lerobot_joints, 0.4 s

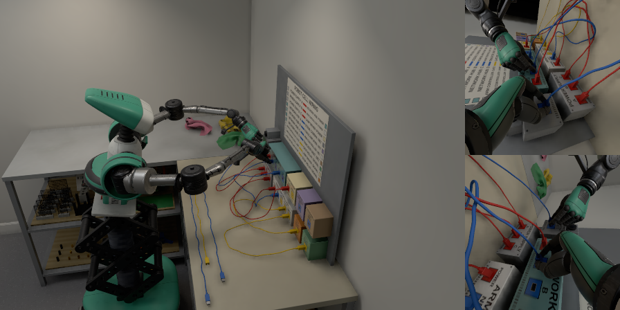R joints 109 29 -94 69 108 -37 -69, 723 -34 168, 69 3 -73, 1 100 4, 1, tips 16 36 124, 16 60 125, 6 45 63, -10 44 55, -22 42 51. L joints 112 38 -99 71 123 -39 -85, 723 119 168, 69 -4 -73, 2 100 -4, 2, tips 16 -35 124, 16 -58 126, 7 -45 62, -10 -43 56, -22 -42 51. Torso joints 191. Base. Camera 233 -1582 1091, 17 86 -48, 98 -20 -1
{"right_j1.pos": 109.0, "right_j2.pos": 28.6, "right_j3.pos": -94.0, "right_j4.pos": 69.4, "right_j5.pos": 107.6, "right_j6.pos": -36.8, "right_j7.pos": -68.7, "right_grip.pos": 1, "right_thumb_x.pos": 16.0, "right_thumb_y.pos": 36.2, "right_thumb_z.pos": 123.9, "right_index_x.pos": 15.6, "right_index_y.pos": 59.6, "right_index_z.pos": 125.5, "right_middle_x.pos": 6.1, "right_middle_y.pos": 44.7, "right_middle_z.pos": 62.8, "right_ring_x.pos": -9.9, "right_ring_y.pos": 43.5, "right_ring_z.pos": 55.4, "right_little_x.pos": -21.9, "right_little_y.pos": 41.9, "right_little_z.pos": 50.8, "left_j1.pos": 111.9, "left_j2.pos": 38.4, "left_j3.pos": -98.7, "left_j4.pos": 70.7, "left_j5.pos": 122.8, "left_j6.pos": -38.6, "left_j7.pos": -85.0, "left_grip.pos": 2, "left_thumb_x.pos": 16.0, "left_thumb_y.pos": -35.0, "left_thumb_z.pos": 123.9, "left_index_x.pos": 16.1, "left_index_y.pos": -58.3, "left_index_z.pos": 126.1, "left_middle_x.pos": 6.6, "left_middle_y.pos": -45.2, "left_middle_z.pos": 62.3, "left_ring_x.pos": -10.1, "left_ring_y.pos": -43.5, "left_ring_z.pos": 55.7, "left_little_x.pos": -21.6, "left_little_y.pos": -41.7, "left_little_z.pos": 50.7, "t1.pos": 190.6, "forward.pos": 0.0, "left.pos": 0.0, "turn_left.pos": 0.0}

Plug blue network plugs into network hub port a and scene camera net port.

{"right_j1.pos": 109.0, "right_j2.pos": 28.4, "right_j3.pos": -93.9, "right_j4.pos": 69.1, "right_j5.pos": 107.6, "right_j6.pos": -36.9, "right_j7.pos": -68.7, "right_grip.pos": 5, "right_thumb_x.pos": 15.9, "right_thumb_y.pos": 33.4, "right_thumb_z.pos": 124.2, "right_index_x.pos": 15.6, "right_index_y.pos": 62.9, "right_index_z.pos": 125.7, "right_middle_x.pos": 6.0, "right_middle_y.pos": 44.8, "right_middle_z.pos": 63.0, "right_ring_x.pos": -10.1, "right_ring_y.pos": 43.2, "right_ring_z.pos": 55.2, "right_little_x.pos": -21.4, "right_little_y.pos": 41.9, "right_little_z.pos": 51.0, "left_j1.pos": 111.8, "left_j2.pos": 38.3, "left_j3.pos": -98.7, "left_j4.pos": 70.6, "left_j5.pos": 122.8, "left_j6.pos": -38.6, "left_j7.pos": -85.1, "left_grip.pos": 6, "left_thumb_x.pos": 15.9, "left_thumb_y.pos": -32.0, "left_thumb_z.pos": 124.0, "left_index_x.pos": 16.2, "left_index_y.pos": -61.4, "left_index_z.pos": 126.5, "left_middle_x.pos": 6.6, "left_middle_y.pos": -45.2, "left_middle_z.pos": 63.1, "left_ring_x.pos": -10.2, "left_ring_y.pos": -43.7, "left_ring_z.pos": 55.4, "left_little_x.pos": -21.0, "left_little_y.pos": -41.0, "left_little_z.pos": 51.2, "t1.pos": 190.6, "forward.pos": -0.1, "left.pos": 0.0, "turn_left.pos": 0.0}
